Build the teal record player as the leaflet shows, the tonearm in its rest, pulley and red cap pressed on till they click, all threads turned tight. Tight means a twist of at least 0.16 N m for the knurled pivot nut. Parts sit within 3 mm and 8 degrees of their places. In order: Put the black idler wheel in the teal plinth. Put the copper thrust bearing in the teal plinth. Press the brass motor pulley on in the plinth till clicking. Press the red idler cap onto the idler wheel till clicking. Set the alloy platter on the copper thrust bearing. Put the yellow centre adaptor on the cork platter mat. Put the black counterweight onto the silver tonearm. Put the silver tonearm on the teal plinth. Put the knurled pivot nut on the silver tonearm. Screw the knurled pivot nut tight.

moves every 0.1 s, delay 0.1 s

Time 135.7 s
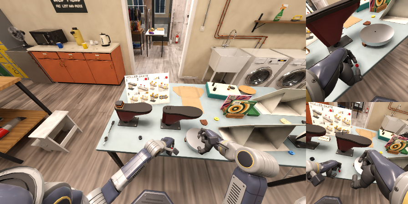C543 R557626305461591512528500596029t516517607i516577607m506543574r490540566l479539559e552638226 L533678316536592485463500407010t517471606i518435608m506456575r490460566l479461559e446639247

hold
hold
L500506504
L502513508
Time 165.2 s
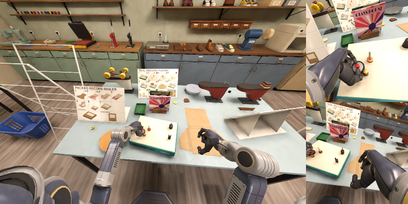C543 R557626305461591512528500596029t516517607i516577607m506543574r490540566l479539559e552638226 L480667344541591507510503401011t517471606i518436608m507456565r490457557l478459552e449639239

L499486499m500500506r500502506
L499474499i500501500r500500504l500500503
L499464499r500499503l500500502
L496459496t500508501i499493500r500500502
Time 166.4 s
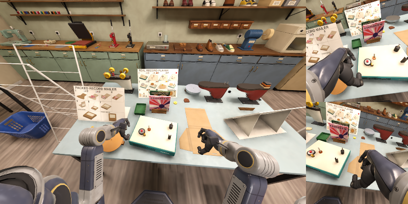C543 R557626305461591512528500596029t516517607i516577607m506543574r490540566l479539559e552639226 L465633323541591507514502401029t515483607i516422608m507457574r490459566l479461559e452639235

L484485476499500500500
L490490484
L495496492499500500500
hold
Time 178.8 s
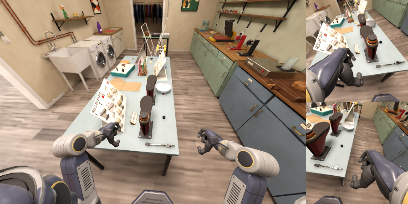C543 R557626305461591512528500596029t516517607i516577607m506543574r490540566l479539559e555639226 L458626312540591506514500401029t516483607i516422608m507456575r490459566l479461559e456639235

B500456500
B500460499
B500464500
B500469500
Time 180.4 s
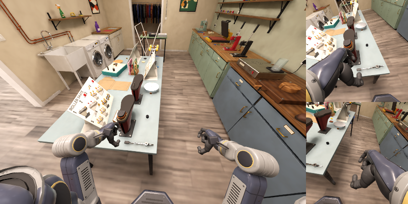C543 R557626305461591512528499596029t516517607i516577607m506543574r490540566l479539559e554639227 L458626312541591506514501401029t516483607i516422608m507456575r490459566l479461559e455639235

B512477519
B513474521
B515470524
B517467526
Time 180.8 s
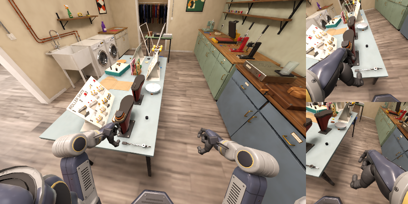C543 R557626305461591512528500596029t516517607i516577607m506543574r490540566l479539559e553639226 L458626312541591506514500401029t516483607i516422608m507456575r490459566l479461559e454639235

B518464529
B520462531
B522459533
B523456536
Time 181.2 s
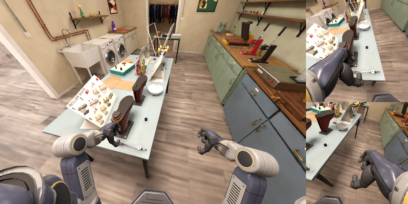C543 R557626305461591512528499596029t516517607i516577607m506543574r490540566l479539559e555639228 L458626312541591506514501401029t516483607i516422608m507456575r490459566l479461559e456639236

B524453538
B526451540
B527449542
B528447544
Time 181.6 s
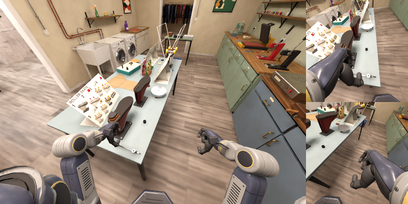C543 R557626305461591512528499596029t516517607i516577607m506543574r490540566l479539559e556639229 L458626312541591506514501401029t516483607i516422608m507456575r490459566l479461559e456639236

B529445545
B531443546
B532441548
B532439550
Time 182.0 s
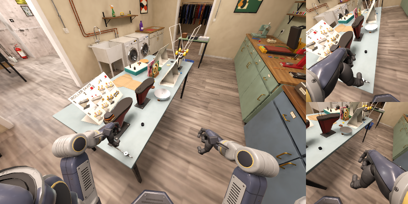C543 R557626305461591512528499596029t516517607i516577607m506543574r490540566l479539559e553639227 L458626312541591506514501401029t516483607i516422608m507456575r490459566l479461559e453639235

B533438551
B534437551
B534437552
B535436553
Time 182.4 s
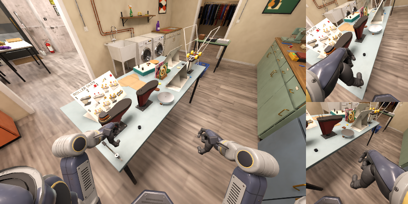C543 R557626305461591512528499596029t516517607i516577607m506543574r490540566l479539559e556639229 L458626312541591506514501401029t516483607i516422608m507456575r490459566l479461559e456639236

B536435554
B536434554
B535434554
B536434554
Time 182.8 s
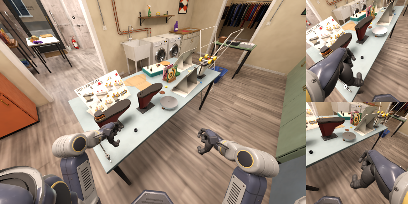C543 R557626305461591512528500596029t516517607i516577607m506543574r490540566l479539559e556639229 L458626312541591506514501401029t516483607i516422608m507456575r490459566l479461559e457639235

B536434554
B536434554
B535434554
B535435553
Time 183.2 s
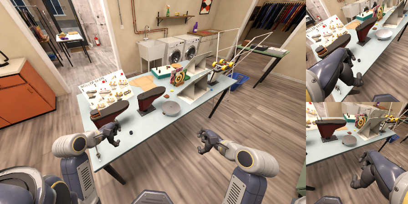C543 R557626305461591512528500596029t516517607i516577607m506543574r490540566l479539559e556639229 L458626312541591506514501401029t516483607i516422608m507456575r490459566l479461559e457639235

B534436552
B534437551
B534438551
B533440550
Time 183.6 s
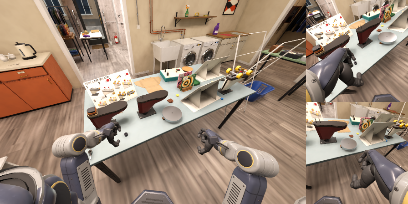C543 R557626305461591512528500596029t516517607i516577607m506543574r490540566l479539559e552639226 L458626312541591506514501401029t516483607i516422608m507456575r490459566l479461559e453639235

B531441548
B530443547
B530445546
B529446544
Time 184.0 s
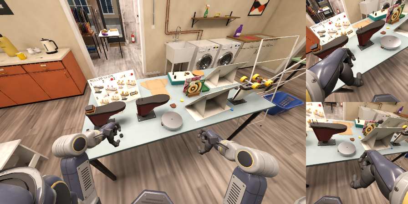C543 R557626305461591512528500596029t516517607i516577607m506543574r490540566l479539559e552639226 L458626312541591506514500401029t516483607i516422608m507456575r490459566l479461559e453639235

B527448542
B526451540
B525453538
B523455536
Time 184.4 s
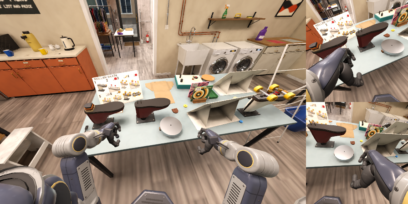C543 R556626305461591512528500596029t516517607i516577607m506543574r490540566l479539559e554639228 L458626312540591506514501401029t516483607i516422608m507456575r490459566l479461559e455639235

B521458534
B520461532
B519464529
B517467527
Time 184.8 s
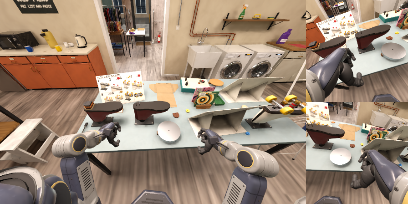C543 R557626305461591512528500596029t516517607i516577607m506543574r490540566l479539559e554639227 L458626312540591506514501401029t516483607i516422608m507456575r490459566l479461559e455639235

B515470524
B514473522
B512477519
B510480516
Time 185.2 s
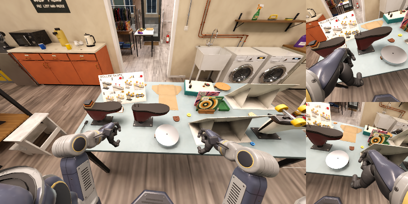C543 R557626305461591512528500596029t516517607i516577607m506543574r490540566l479539559e553639227 L458626312540591506514500401029t516483607i516422608m507456575r490459566l479461559e454639235

B508483514
B507486511
B505490508
B503494505
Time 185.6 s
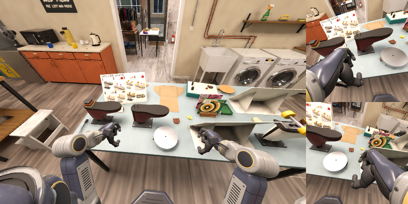C543 R557626305461591512528500596029t516517607i516577607m506543574r490540566l479539559e553639226 L458626312540591506514500401029t516483607i516422608m507456575r490459566l479461559e453639235

hold
hold
hold
hold
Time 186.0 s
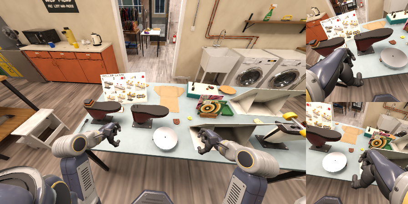C543 R557626305461591512528500596029t516517607i516577607m506543574r490540566l479539559e552639226 L458626312541591506514500401029t516483607i516422608m507456575r490459566l479461559e453639234

hold
hold
R495507507500499500500 L509505505500502500500
R489515515500497500500 L517512511500503500500
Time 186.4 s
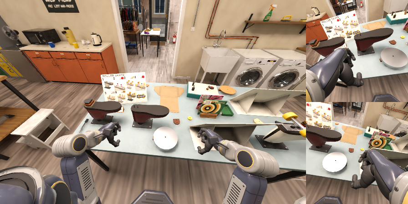C543 R556627305461591512528500596029t516517607i516577607m506543574r490540566l479539559e553638226 L458626313541591506514501401029t516483607i516422608m507456575r490459566l479461559e453639235

R484524523500495500500 L525518518500505500500
R480529530500495501500 L532522523500506500500
R480532533500495501500 L536524526500507499500
R485532534501494500500 L537524527501507499500
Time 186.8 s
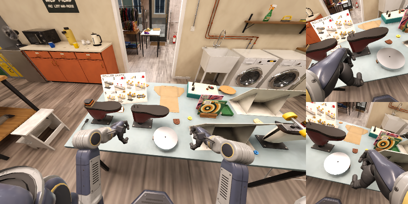C543 R549638317459591508521501598029t516517607i516577607m506543574r490540566l479539559e554639227 L471635322541591502505500400029t516483607i516422608m507456575r490459566l479461559e451639236

R497531535501494500500 L536524526501507500500
R507530534501495501500 L536525525501507500500
R510534527501497501500 L535526525501506499500
R507540518501498500500 L533527523500506499500
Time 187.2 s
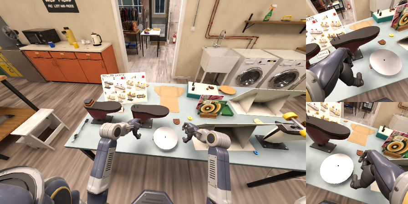C543 R547650330458591505513501599029t516517607i516577607m506543574r490540566l479539559e554639233 L485645332541591498496500400029t516483607i516422608m507456575r490459566l479461559e448639241

R501544508 L527532517500505499500
R496544501 L520537511
R494536498 L514542505501501500500
R496524499 L509543500
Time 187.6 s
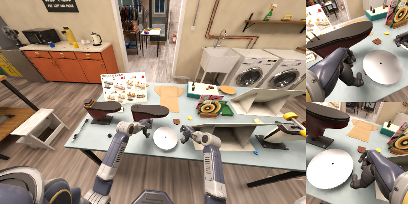C543 R547671335458591504511501599029t516517607i516577607m506543574r490540566l479539559e554639231 L497661340542591494488499401029t516483607i516422608m507456575r490459566l479461559e447639246

R499512499 L505535499
R500504499 L503524499
L501511499
L500503498
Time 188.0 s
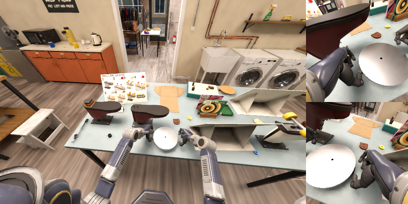C543 R547676335458591505511500599029t516517607i516577607m506543574r490540566l479539559e554639230 L500674340542591494488499401029t516483607i516422608m507456575r490459566l479461559e447639245

hold
hold
R499508499 L500508500501499500500
R499517499 L500517501
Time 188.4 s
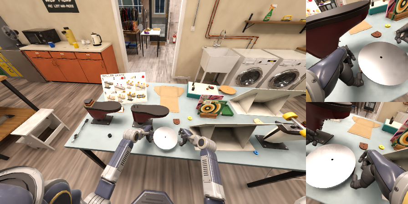C543 R547676335458591505512500599029t516517607i516577607m506543574r490540566l479539559e554639230 L500676340542591495488500401029t516483607i516422608m507456575r490459566l479461559e447639244

R498522499 L501522500
R498522500 L502521499
R495516500 L504515498
R493507500 L506508498
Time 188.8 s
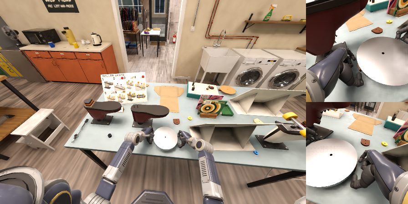C543 R546684335458591505511500599029t516517607i516577607m506543574r490540566l479539559e554639230 L500684341542591495489500401029t516483607i516422608m507456575r490459566l479461559e447639244

R493502499500501500500 L507503498
R493500499 L506500498
R496499500500500500500 L503499499
hold
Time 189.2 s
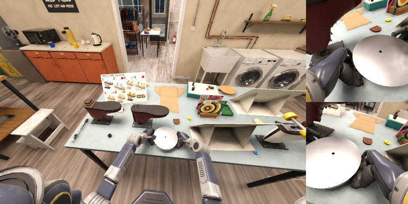C543 R543687335458590505512500599029t516517607i516577607m506543574r490540566l479539559e554639229 L503686340542591496489500401029t516483607i516422608m507456575r490459566l479461559e447639244

hold
hold
R500498499 L500497499
R499497500 L500496499500501499500
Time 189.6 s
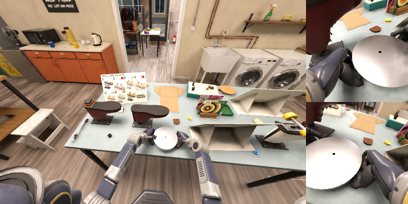C543 R543686335458591505512500599029t516517607i516577607m506543574r490540566l479539559e554639229 L503686340542591496489500401029t516483607i516422608m507456575r490459566l479461559e447639244

R498496500 L501496499
R498495500 L501496499500500500500
R498495499 L502495499
R498495499 L502494499t500500499
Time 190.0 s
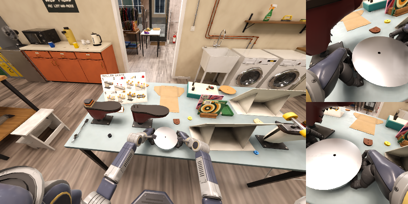C543 R543685335458591505512500599029t516517607i516578607m506543574r490540566l479539559e554639229 L504685340542591495488500401029t516483607i516422608m507456575r490459566l479461559e447639244

R498493499 L502493499
R497490499 L502491498t500501499i500501499
R497484499 L502484498
R498478499t501504499i500496500 L501477499t501496500i500504500
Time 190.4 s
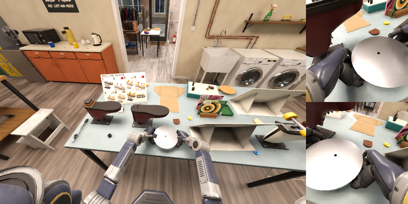C543 R542681335458590505512500599029t515517607i516578607m506543574r490540566l479539559e554639229 L505680340542591495488500401029t515484607i516422607m507456575r490459566l479461559e447639245

R499471499t501505499i500495500 L501470499i500505500
R499465500t501505500 L501465499i501505500
R499463499t501501500i500499500 L500463498t501500500i500501500
R498464497t501500500i500499500m500500498r500500499l500500499 L498464496t501499499i500501499m500500498r500500499l500500499
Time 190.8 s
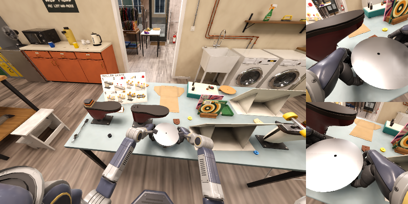C543 R542667335458590505512500599023t516521607i516574608m506543574r490540566l479539559e554639231 L505667340542591495488500401024t516480607i516426608m507456575r490459566l479461559e447639247

R495466493500499499500t501500500r500500498l500500498 L496466493500500500500m500500497r500500498l500500498
R492468489m500500497 L494468489
R489470483500499500500r500501498l501500498 L489470482500499500500i500501500m500500498r500500498l500500498
R485472477t501502499i501498499 L485473475t500499500i500502500
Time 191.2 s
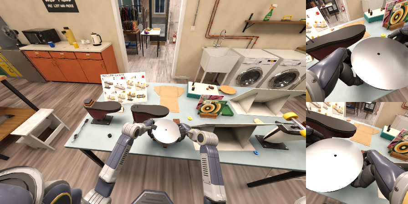C543 R539655332458591505512500599023t516520607i516574608m506543572r490540564l478539558e554639231 L503654336542590496489501401023t516479606i516426607m507456572r490459564l479461558e447639247

R482475472500498500500 L483475470m500500499
R480477470 L481477468499499500500
R480478470499498500500 L480478468
R481479472499498500500 L482480470500499500500
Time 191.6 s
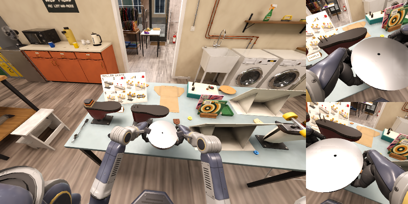C543 R532645320458591504510500600022t516521606i517573607m506543571r490541563l479539557e555639226 L495644324543590497491500400022t516479606i517428607m507456571r490459563l479461557e449639238

R485484478 L486484476
R490489485 L490489483
R494494492500499500500 L495494491
hold
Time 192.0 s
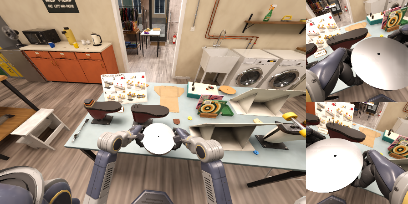C543 R527638312458591504508500600021t516521606i517572607m506543571r490541563l479539557e557638222 L489638315543590497492501400022t516479606i517428607m507456571r490459563l479461557e451638229

Lt501498500i500501500
hold
R500498499
R500494498e500496501 L500494498i500502500e501495501
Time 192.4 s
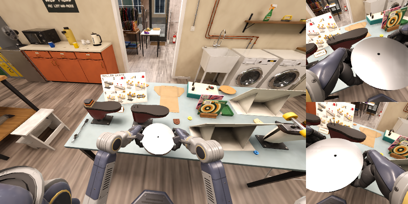C543 R526639312458591503508500600021t516521606i517572607m506543571r490541563l479539557e557638222 L489638315543590497492500400021t516478606i517427607m507456571r490459563l479461557e451638229

R500487499e500488501 L500487498e501488501
R499479499e500482502 L500479499e500482503
R499474499e499480505 L500474499e499480506
R500474499e499480505 L500474499e499480506
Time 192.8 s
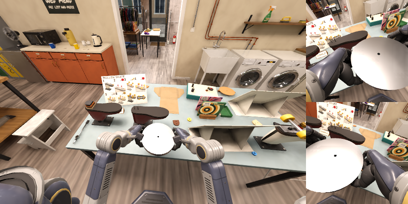C543 R526637312458591503508500600021t516521606i517572607m506543571r490541563l479539557e557639222 L489637315543590497492500400021t516478606i517428608m507456571r490459563l479461557e451639229

R500478499e500480503 L501478498e499480503
R499479499e500480501 L500480498e499480501
R500480499e500480500 L500480498e500480500
R500483499e501480498 L500483499e501480498
